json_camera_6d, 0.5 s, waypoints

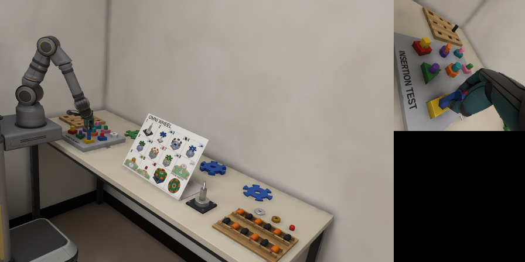R -600 1 1876, -13 93 34, 18 -32 93, 7, tips 13 26 104, 13 54 105, 5 38 53. Base. Camera 1597, 13 -93 -33
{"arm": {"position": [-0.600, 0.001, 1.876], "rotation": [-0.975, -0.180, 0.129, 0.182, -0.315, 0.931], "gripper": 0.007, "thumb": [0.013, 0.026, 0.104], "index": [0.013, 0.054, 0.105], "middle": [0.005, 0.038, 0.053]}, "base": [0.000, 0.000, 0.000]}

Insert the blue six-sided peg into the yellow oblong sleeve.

{"arm": {"position": [-0.602, 0.016, 1.881], "rotation": [-0.975, -0.180, 0.130, 0.183, -0.315, 0.931], "gripper": 0.000, "thumb": [0.014, 0.040, 0.100], "index": [0.015, 0.041, 0.100], "middle": [0.005, 0.037, 0.054]}, "base": [0.000, 0.000, 0.000]}
